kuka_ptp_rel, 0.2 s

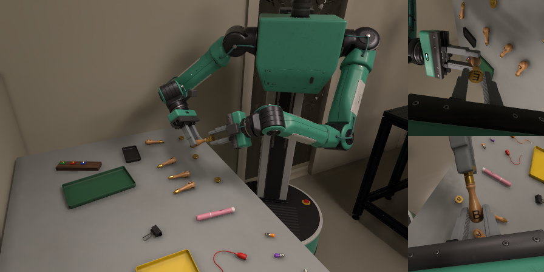R joints -7 48 12 123 -104 68 -53, 502 -347 140, 53 54 -65, 84 -42 34, 23. L joints 42 -12 -43 79 -111 75 12, 521 -281 173, -21 -85 -48, 59 28 -76, 24. Torso joints 666. Camera 1377 -167 642, -87 -15 -47, -17 99 0

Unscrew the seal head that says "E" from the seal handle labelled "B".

R: PTP_REL {A1 0.07, A2 0.07, A3 0.05, A4 0.07, A5 0.06, A6 0.08, A7 0.12}
R: GRIP(0.4)
L: PTP_REL {A1 -0.15, A2 -0.15, A3 0.37, A4 0.22, A5 -0.34, A6 0.34, A7 25.25}
L: GRIP(0.0)
SET_torso({t1 -1.0})
